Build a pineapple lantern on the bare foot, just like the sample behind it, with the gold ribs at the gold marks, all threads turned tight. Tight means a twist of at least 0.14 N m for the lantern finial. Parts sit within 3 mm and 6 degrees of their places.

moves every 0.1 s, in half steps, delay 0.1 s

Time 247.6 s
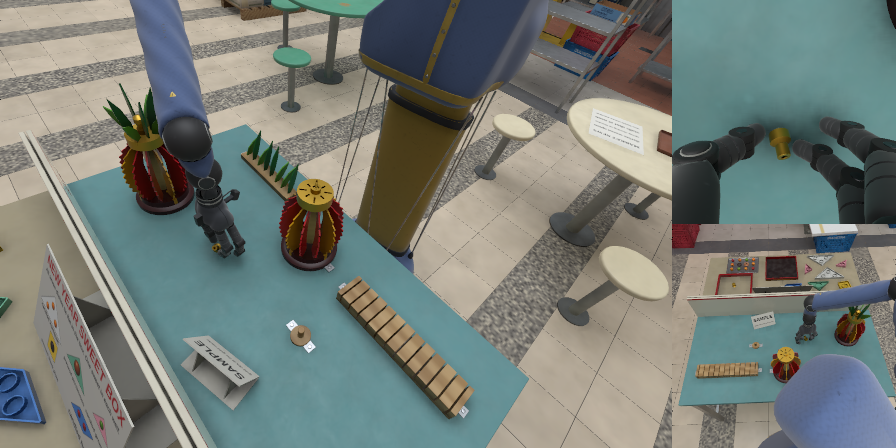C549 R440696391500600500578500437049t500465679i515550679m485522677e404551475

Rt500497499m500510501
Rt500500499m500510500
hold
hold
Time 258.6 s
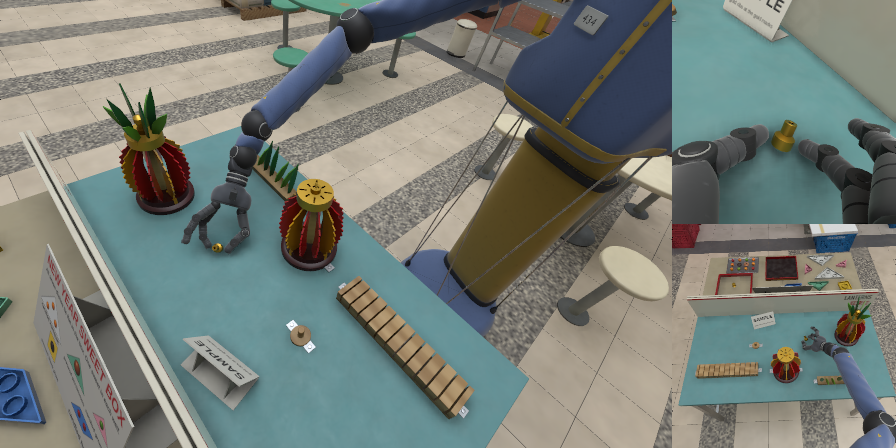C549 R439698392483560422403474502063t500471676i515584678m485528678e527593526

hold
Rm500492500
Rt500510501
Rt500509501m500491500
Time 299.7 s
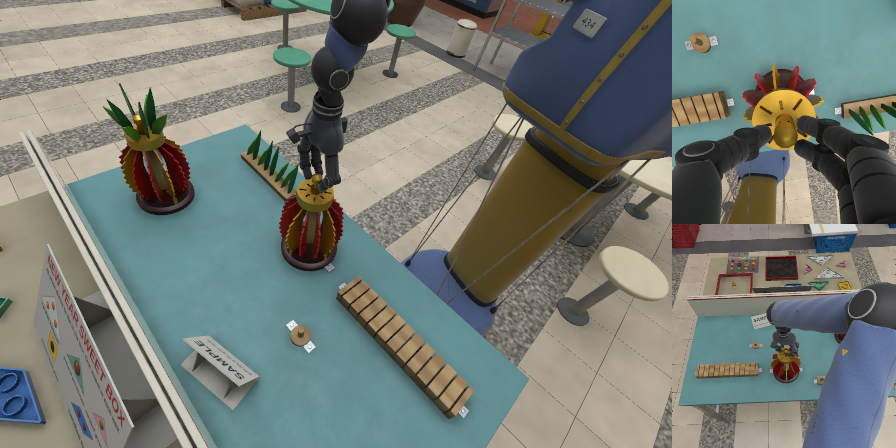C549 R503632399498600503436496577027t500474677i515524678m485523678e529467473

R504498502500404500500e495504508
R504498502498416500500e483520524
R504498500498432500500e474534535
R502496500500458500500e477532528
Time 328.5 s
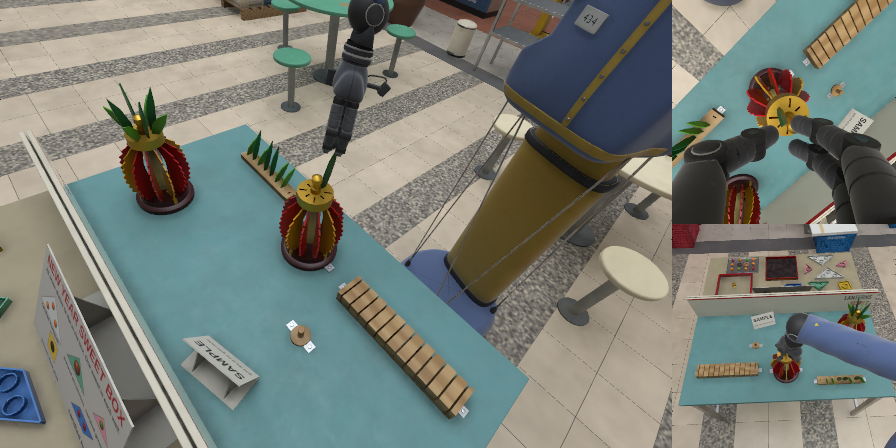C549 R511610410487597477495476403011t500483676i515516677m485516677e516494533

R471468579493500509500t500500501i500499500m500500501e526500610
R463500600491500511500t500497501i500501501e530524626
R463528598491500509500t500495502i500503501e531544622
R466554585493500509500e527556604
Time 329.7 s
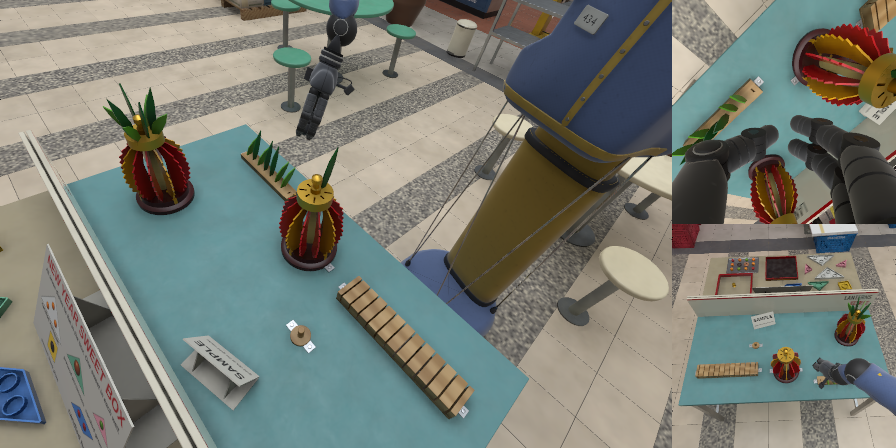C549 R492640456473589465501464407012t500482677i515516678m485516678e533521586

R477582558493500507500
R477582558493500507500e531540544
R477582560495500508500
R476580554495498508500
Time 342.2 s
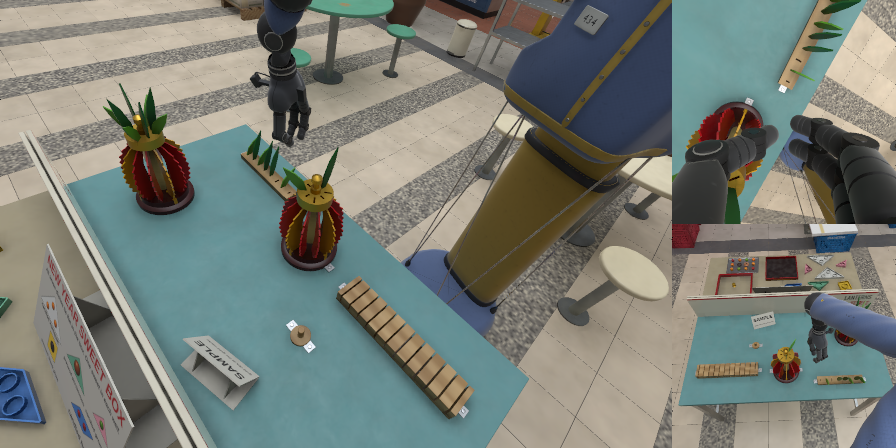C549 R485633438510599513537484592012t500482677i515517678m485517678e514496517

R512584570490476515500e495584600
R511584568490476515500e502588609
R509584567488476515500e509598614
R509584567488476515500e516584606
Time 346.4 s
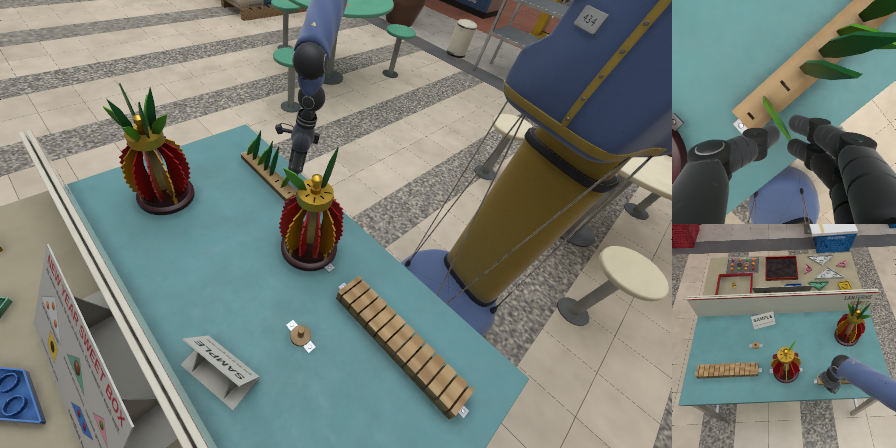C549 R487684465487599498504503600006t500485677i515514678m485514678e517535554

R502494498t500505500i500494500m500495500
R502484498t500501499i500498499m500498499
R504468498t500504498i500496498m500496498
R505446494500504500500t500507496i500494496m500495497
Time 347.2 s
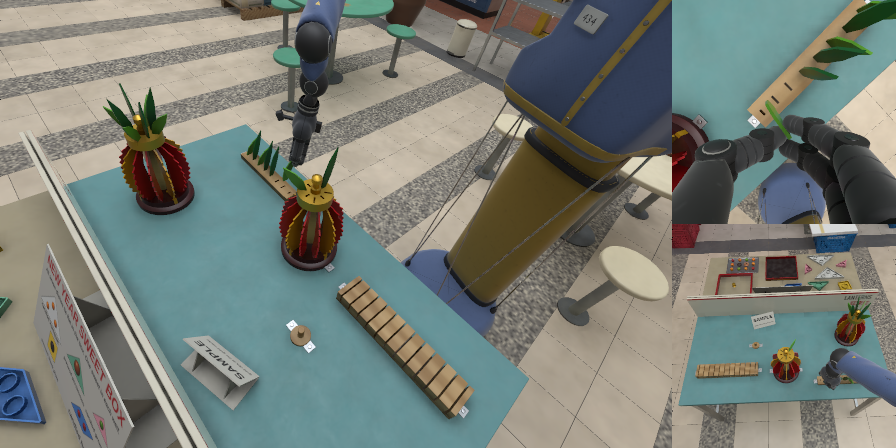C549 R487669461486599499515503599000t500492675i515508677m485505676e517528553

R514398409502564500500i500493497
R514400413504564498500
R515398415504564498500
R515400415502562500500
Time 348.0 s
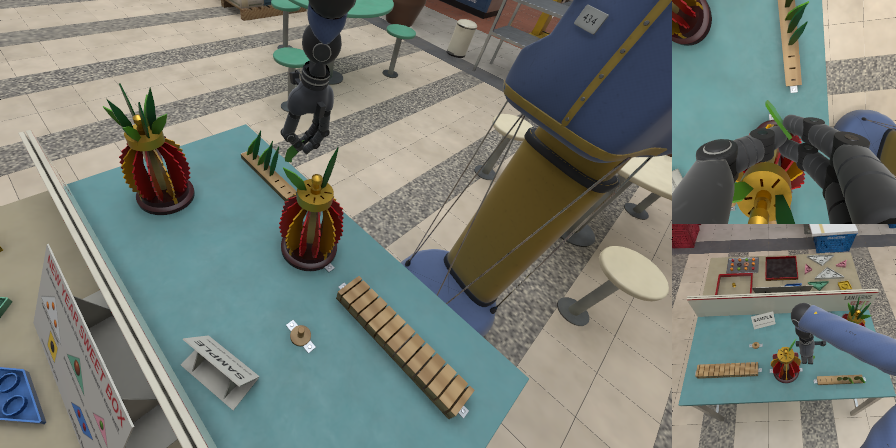C549 R493628426491599511587502549000t500492675i515508678m485505676e512506516

R516402411502566498500e537382385
R517412405502574498500e537414387
R517430401502582498500e534446389
R514452393502588500500e530474391
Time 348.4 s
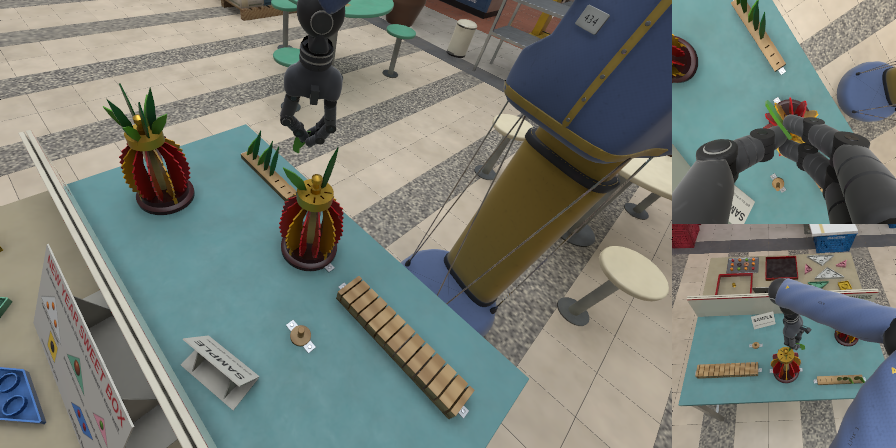C549 R496608407499599515600501501000t500492675i515508678m485505676e519480492

R516478393500590500500e515514405
R517512401500586498500e507536418
R515540415500578498500e502550430
R512564451500550500500
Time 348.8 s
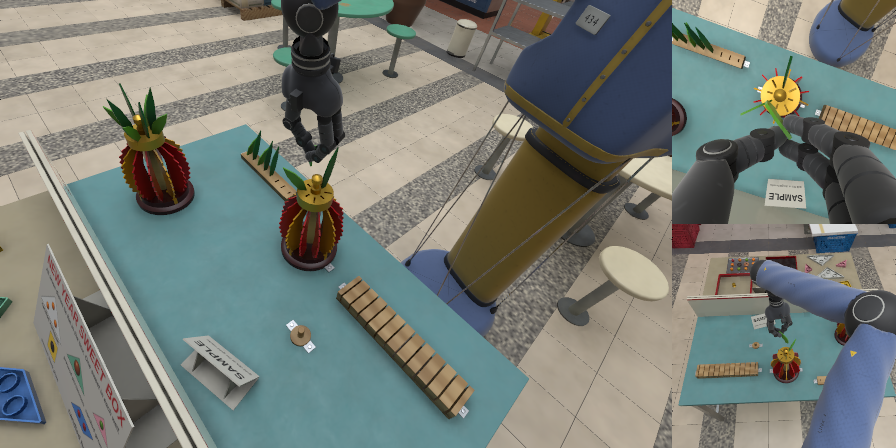C549 R499603385510599513580500440000t500492675i515508678m485505676e523479472

R509578489
R505576513
R504562517
R505536511
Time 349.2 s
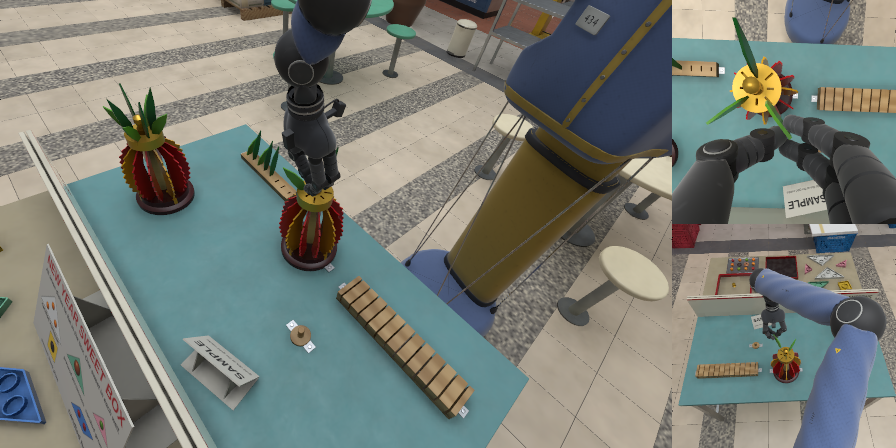C549 R500619379513598512565500424000t500492675i515508678m485505676e521491467

hold
hold
hold
hold
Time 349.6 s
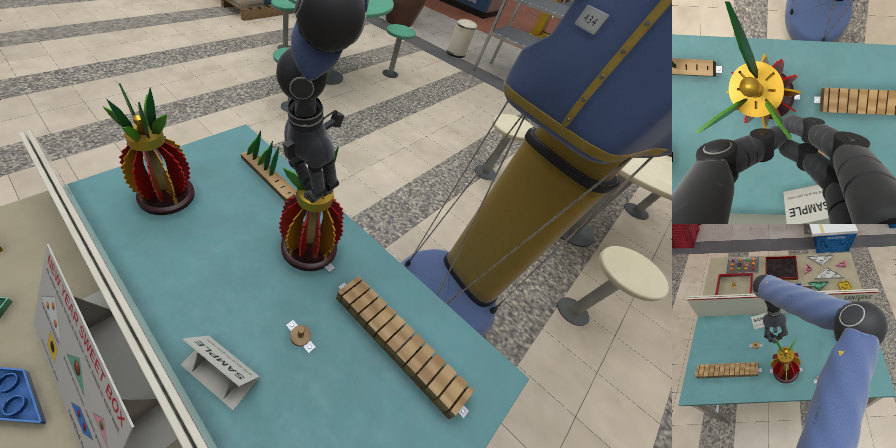C549 R500624381513599511565500424000t500492675i515508678m485505676e520494468

hold
R502498500
hold
R502498498
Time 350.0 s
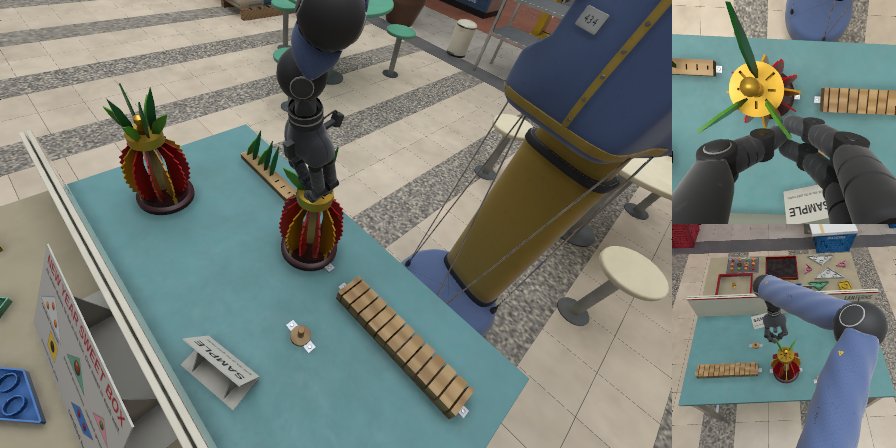C549 R500624381513599511565500424000t500492675i515508678m485505676e520494468

hold
R502498500
hold
hold
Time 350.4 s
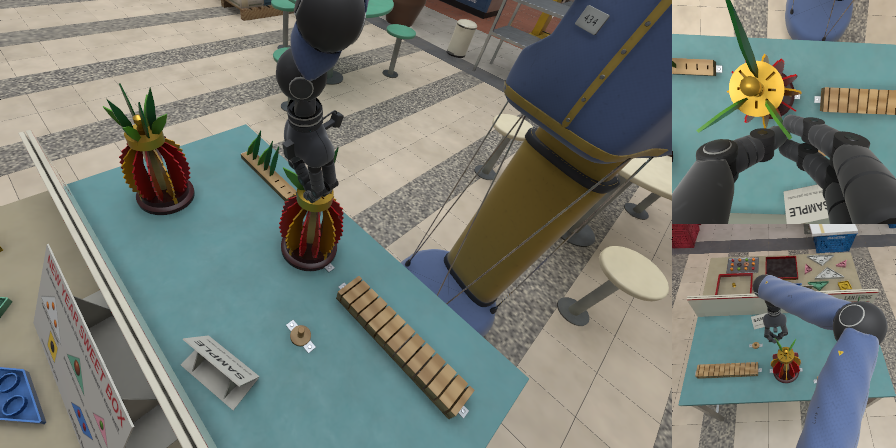C549 R500624381513599511565500424000t500492675i515508678m485505676e520494468

R504498498502502500500
R504500498504500500500
R504502496508500501500
R504502496508500501500
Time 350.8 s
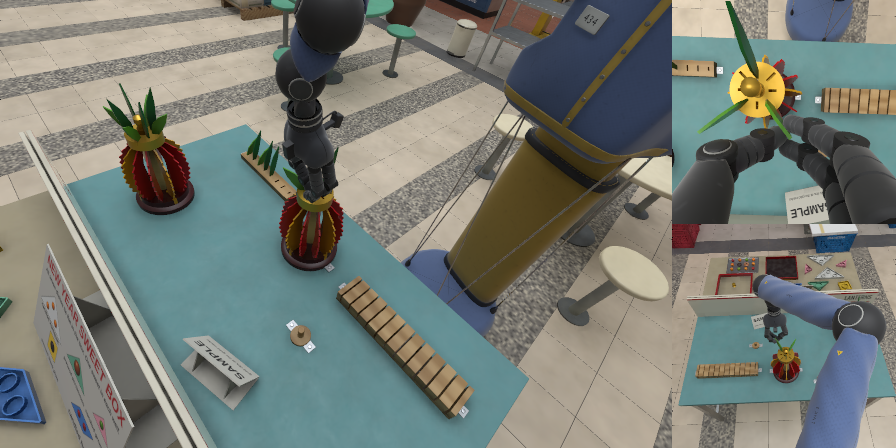C549 R500624381513598513565502424000t500492675i515508678m485505676e521494465

R504502496508498501500
R502500500506498501500
hold
R504498500
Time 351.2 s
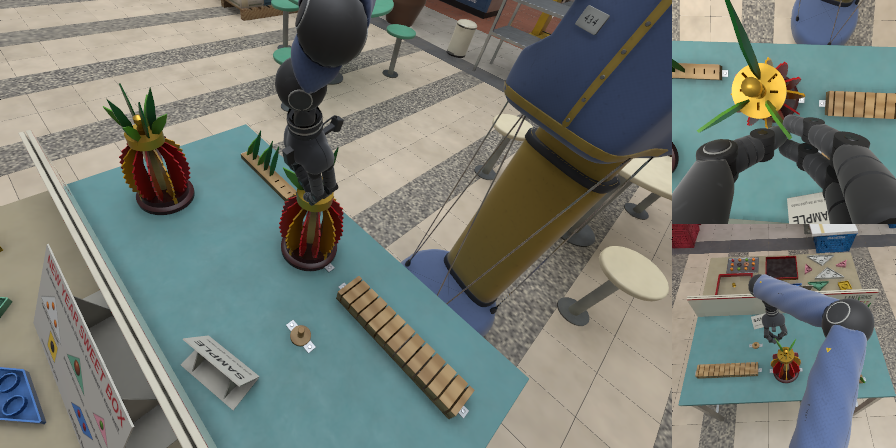C549 R500625381512598518566505425000t500492675i515508678m485505676e522495461

R504498500
hold
hold
hold
hold
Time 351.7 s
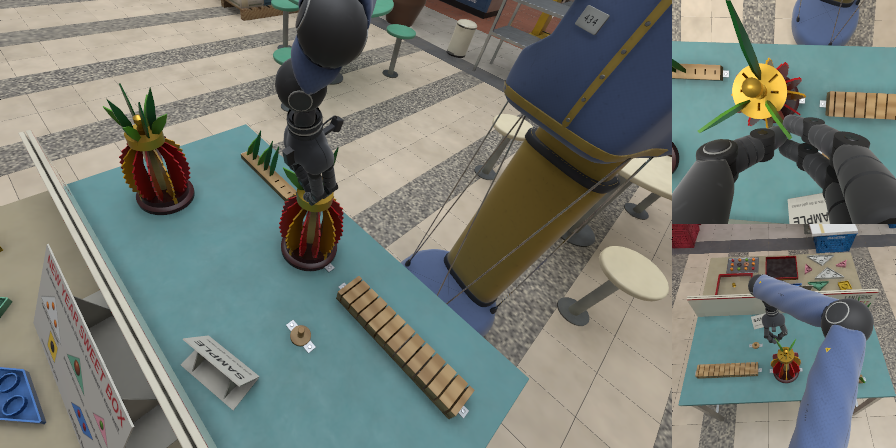C549 R500625381512598518566506425000t500492675i515508678m485505676e522495461

hold
R504498498
R502500498
R502502498
R504502498
R504502500
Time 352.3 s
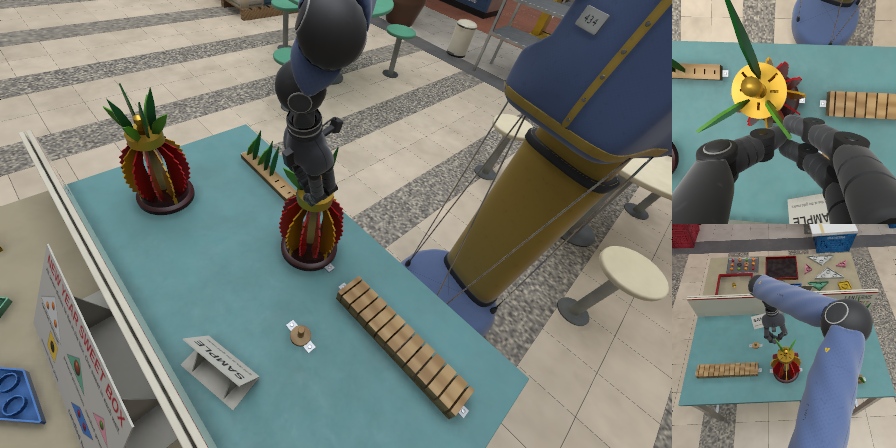C549 R500626381512598518566506425000t500492675i515508678m485505676e522495461

R504502500
R504504500e503504488
Re504504486
hold
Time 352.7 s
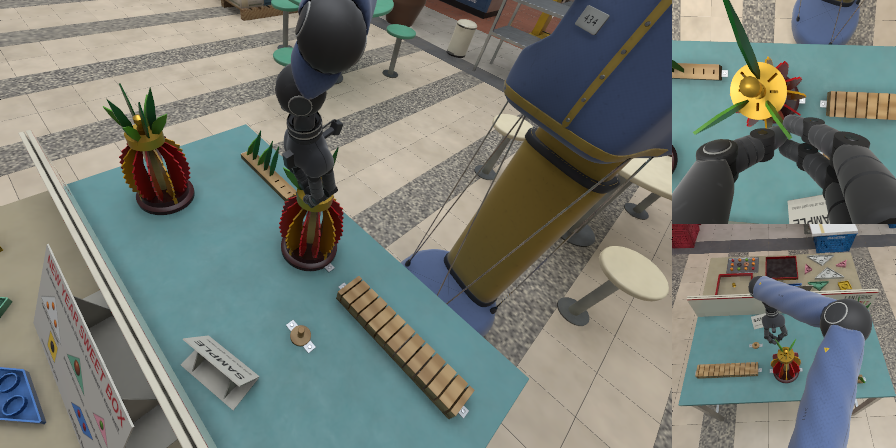C549 R500627381512598518566506425000t500492675i515508678m485505676e522495461

R502496498
hold
hold
R504502498
R504508498502500502500
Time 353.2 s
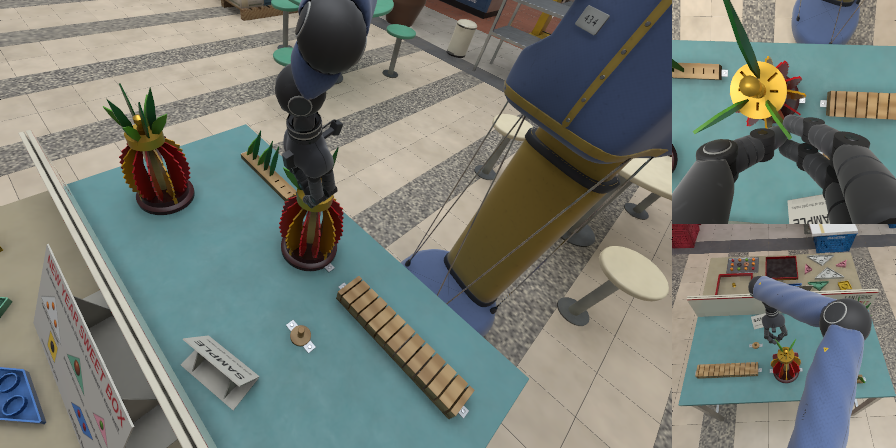C549 R500627381512598518566505425000t500492675i515508678m485505676e522495460

R504510498
R504506498
hold
hold
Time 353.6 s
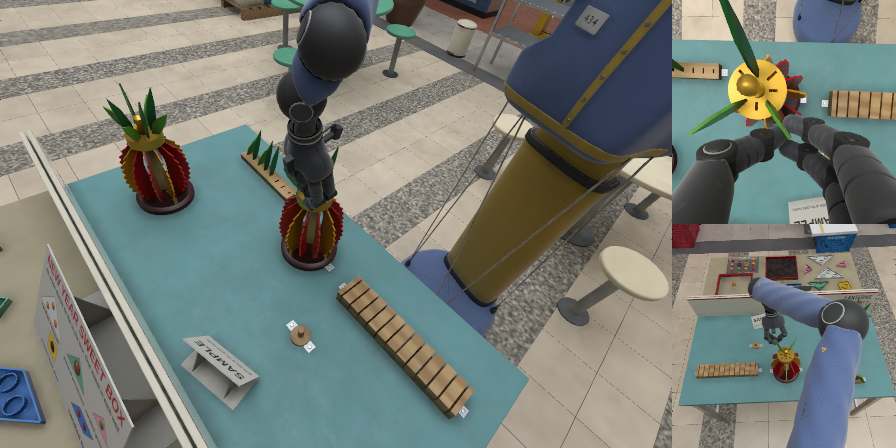C549 R500629381511598518566507425000t500492675i515508678m485505676e522496459

hold
hold
Rt500495500i500503500m500504500
Rt500496499
Rm500504500
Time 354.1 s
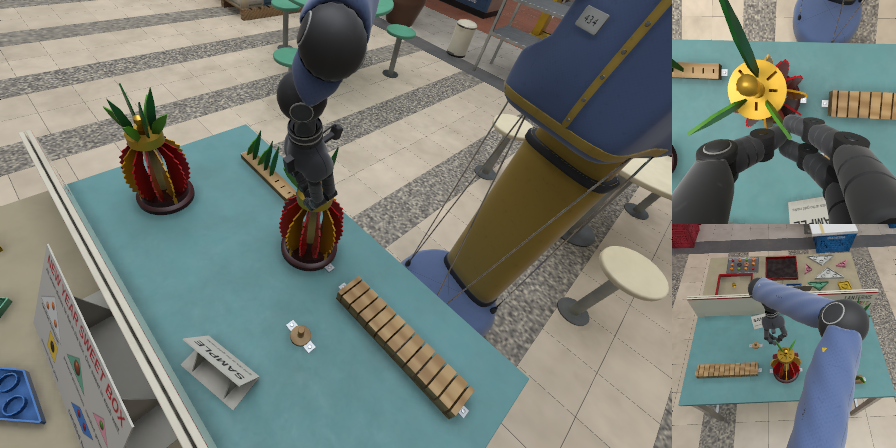C549 R500629381511598518566507425000t500490675i515509677m485506676e522496459

Rt500496499i500503499m500505501
Rt500493501i500503499m500506501
Rt500493502i500504500m500506501
Ri500506501m500506501
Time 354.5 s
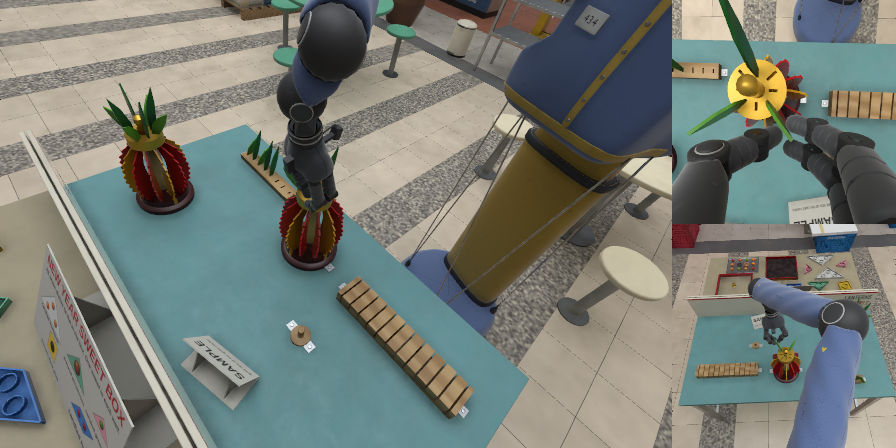C549 R500629381511598518566507425006t500484675i515512677m485512677e522496459

Rt500497501i500505501m500506501
Ri500504501m500504501
hold
hold
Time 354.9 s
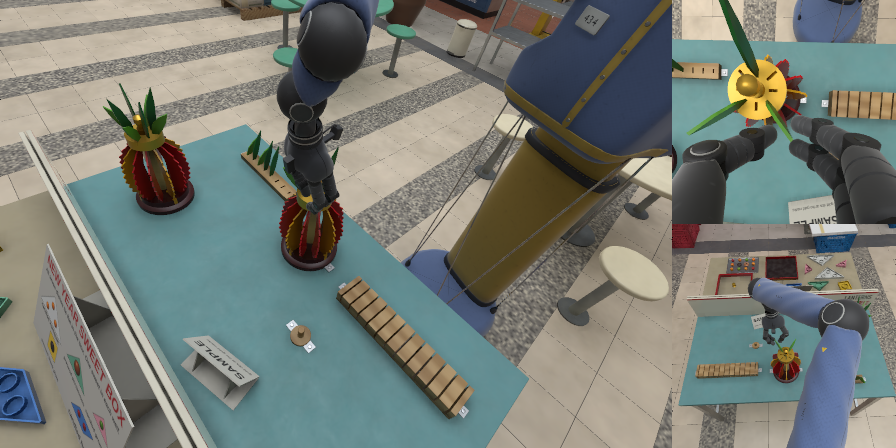C549 R500629381511598518566507425015t500480676i515518678m485518678e522496459

R503476494
R503452492t500503499i500498499m500498499
R500428498500502500500t500502500i500499500m500498500
R499422512498506500500t500503499i500498499m500498499e506454523
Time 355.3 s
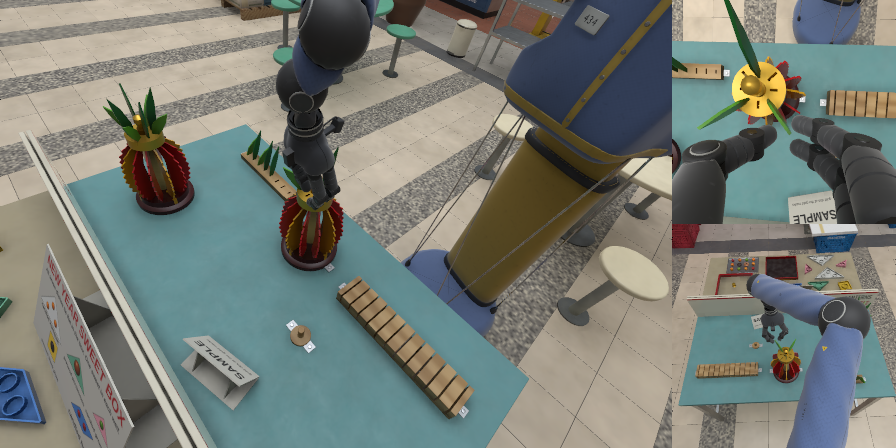C549 R500621380511598518565506424013t500482676i515517677m485517678e523491460

R487440547492514501500t500505498i500496499m500495499e490454569
R475464582488522503500t500499500i500501500m500501500
R471484599486526502500t500501500i500499500m500499500
R470498603483526504500t500503499i500498499m500498499
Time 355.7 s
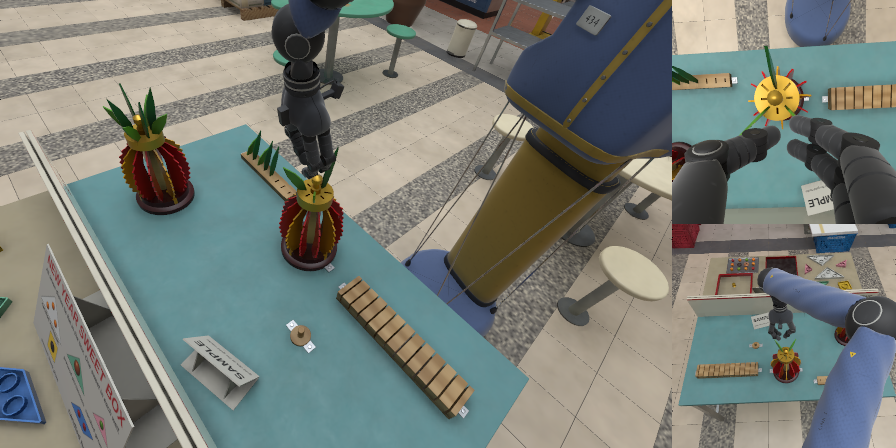C549 R495612394511599509554502416010t500483675i515516677m485516677e519484484

R471508601483526504500t500506498i500496499m500495499e477518650
R473518602485526504500m500496499e486522645
R473526600487524505500t500496502i500503501m500503501e491534638
R473538600487522507500t500494503i500504502m500505502e495542632
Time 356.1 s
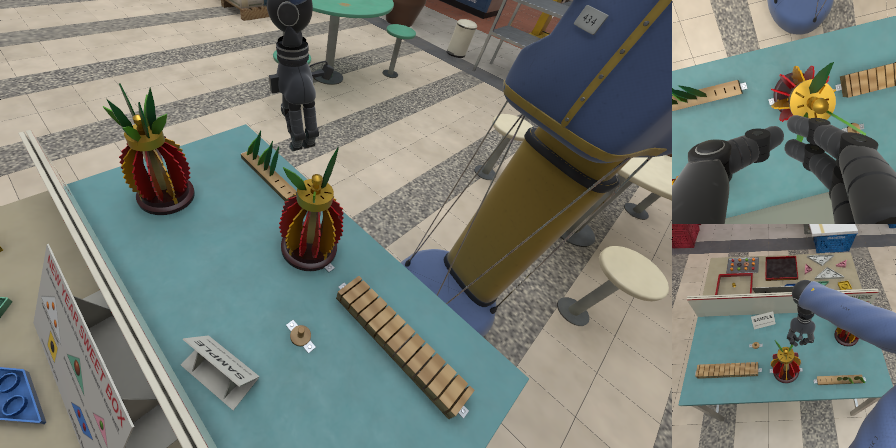C549 R488616416508600496538493408002t500488674i515513676m485512676e515489515

R471546597489520507500e501544621
R473550594489518505500m500502501e506546611
R474552592489516505500e510546606
R476552590491516507500e513546596
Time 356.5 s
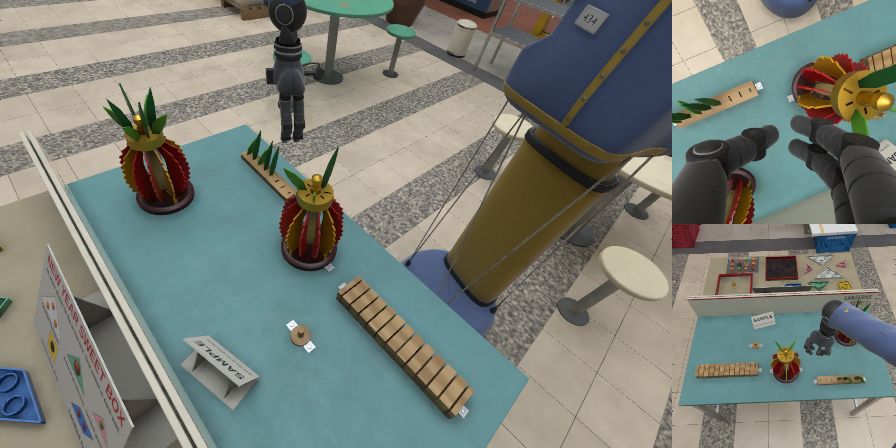C549 R482626434504599488526488404012t500483677i515517678m485516678e516495535

R476552590491516507500e517546597
R476552588491516507500
R474552590491516507500e525560597
R474552592491516509500
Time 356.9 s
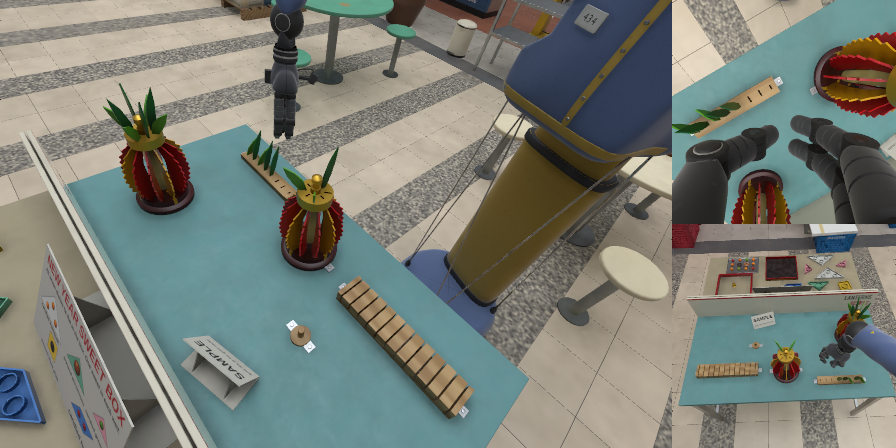C549 R476638454497598482516483403012t500482677i515517678m485516678e520504555

R474552592493516509500
R476552590493516509500e537562587
R474552586493516509500e539568583
R476556586493516507500e537556568
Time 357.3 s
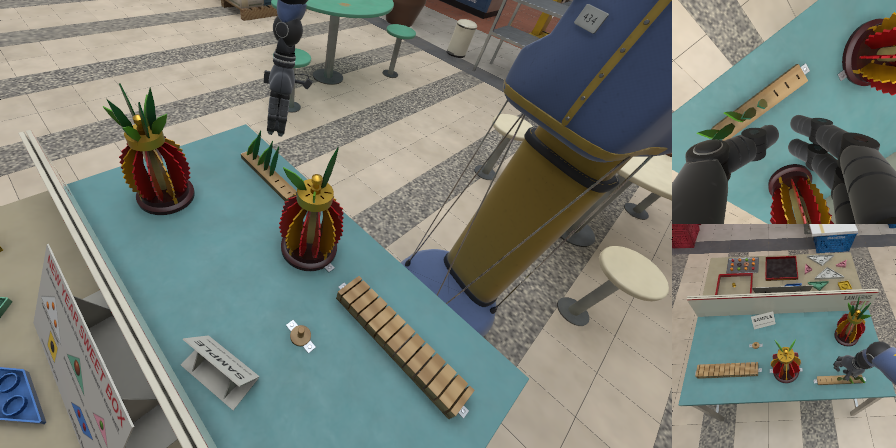C549 R470650473489597477505478403012t500482677i515517678m485516678e527516575

R478558568493512507500
R486558535495508506500
R493548509
R496524498
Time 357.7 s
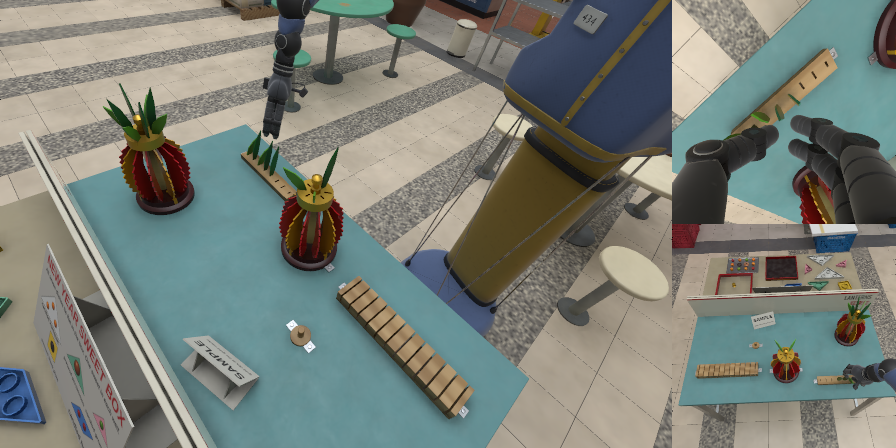C549 R465664485484595475499474403012t500482677i515517678m485516678e532527585

hold
hold
hold
hold
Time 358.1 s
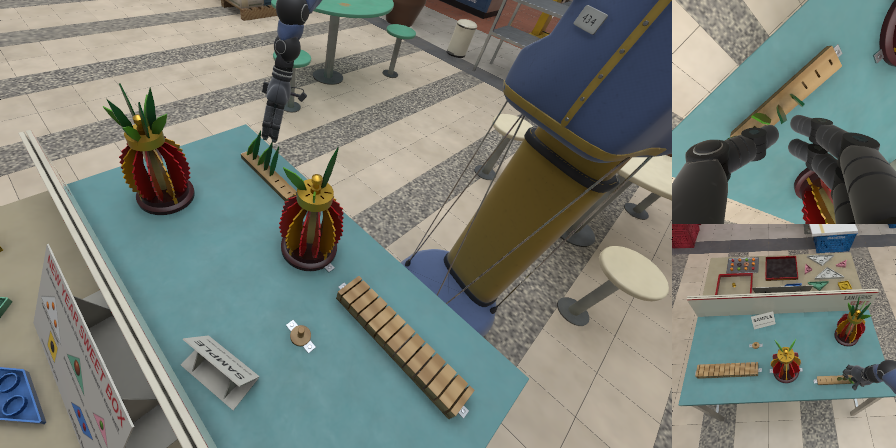C549 R465665485484595475499474403012t500482677i515517678m485516678e532527585

hold
hold
hold
R504496496
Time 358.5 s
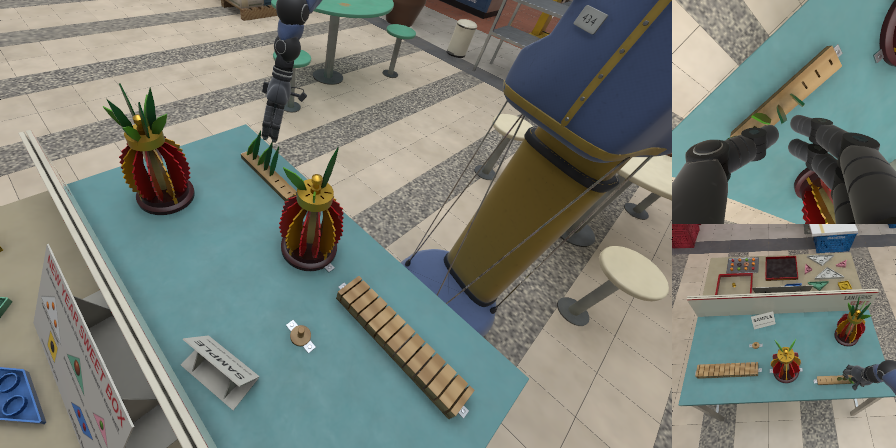C549 R464665485484595475499474403012t500482677i515517678m485516678e532527585

hold
hold
hold
R500510496
R497524494
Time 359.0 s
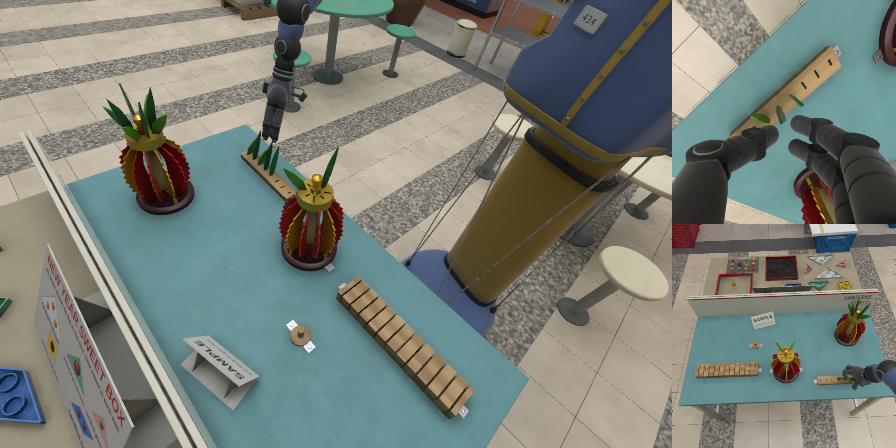C549 R465665485484595475499474403012t500482677i515517678m485516678e532527585

R497526494
R498520496e488510483
R498514496
R498512496
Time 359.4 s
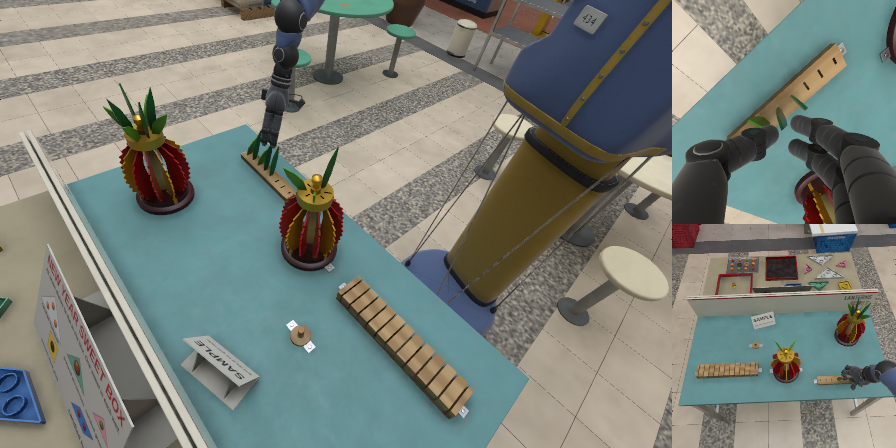C549 R463671484484596475499475403012t500482677i515517678m485516678e530529581

R498514496
R498514496
hold
hold
